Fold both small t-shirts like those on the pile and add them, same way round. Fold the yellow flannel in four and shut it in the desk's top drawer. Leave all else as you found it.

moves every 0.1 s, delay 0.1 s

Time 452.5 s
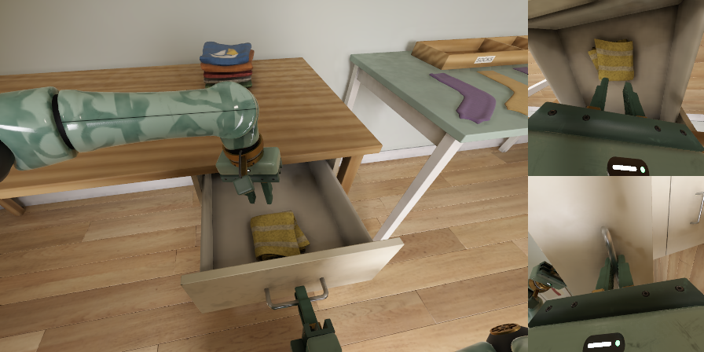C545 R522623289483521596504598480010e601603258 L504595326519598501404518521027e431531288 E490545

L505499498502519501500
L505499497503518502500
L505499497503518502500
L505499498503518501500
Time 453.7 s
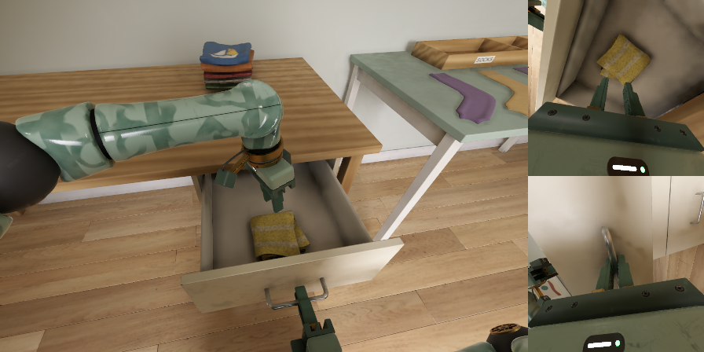C545 R522623289483521596504598480010e601603258 L510595323514599497452509587027e438537289 E490545

L504500496502518499500
L505501496501518500500
L505501497501519499500e506503500
L505501497501519499500
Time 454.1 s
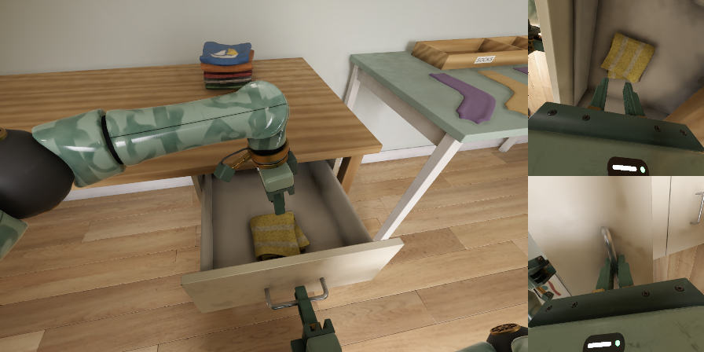C545 R522623289483521596504598480010e601603258 L513595322514599495478508597027e441540289 E490545

L504501496502518499500
L505502496502518500500
L505501496502519500500
L505501497501519499500
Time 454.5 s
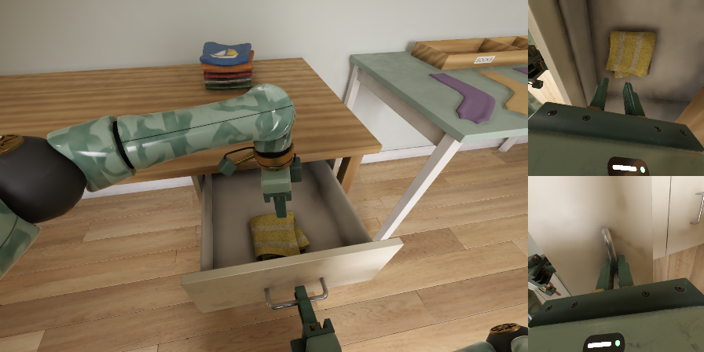C545 R522623289483521596504598480010e601603258 L514596321514599494502506600027e443542289 E490545

L504502497501518499500
L505502496501518499500
L505501496501519499500
L504502497501519499500
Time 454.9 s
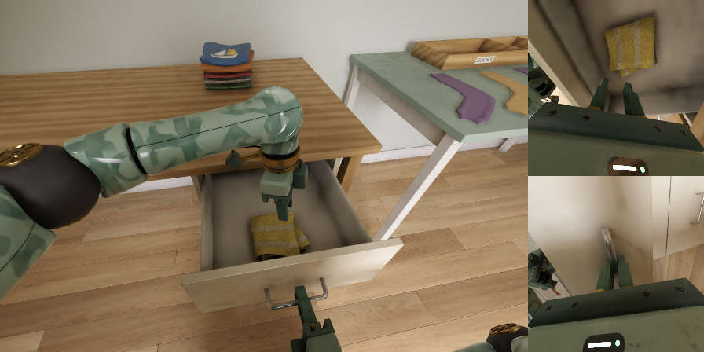C545 R522623289483521596504598480010e601603258 L517597320512599491533504594027e446545289 E490545

L504503497501518498500
L505503496501518498500
L505503496501519498500
L505503497501519498500
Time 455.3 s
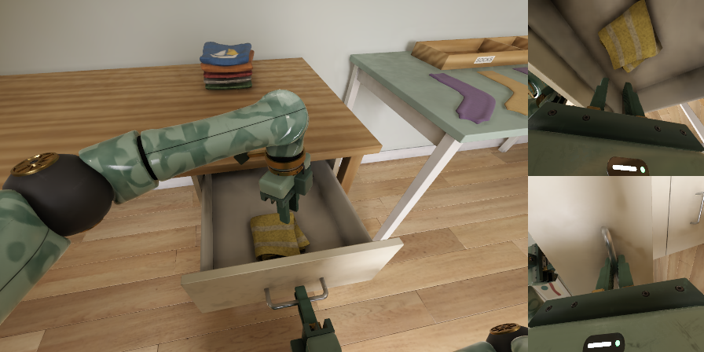C545 R522623289483521596504598480010e601603258 L519598318512599489558502582027e448548289 E490545

L505503497501518498500
L505504496501518498500
L504506496501519498500
L504506497501519499500
